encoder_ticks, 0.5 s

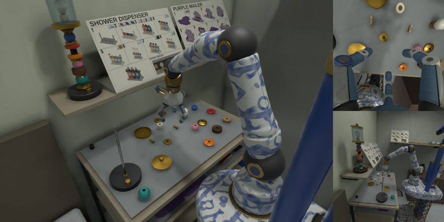R joints -3 17 -10 107 0 49 104, 510 -54 183, 11 -7 -99, -34 -94 2, 75, tips 0 -49 147, 37 22 145, -38 22 146. Torso joints 550. Base. Camera -98 485 734, 65 -54 -54, -66 -75 -5
2012,2245,1936,3261,2045,2611,3231,75,0,-49,147,37,22,145,-38,22,146,550,0,0,2048

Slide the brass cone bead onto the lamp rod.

2182,2368,1927,3210,2083,2526,3018,68,0,-42,145,37,20,145,-36,21,145,550,0,0,2048
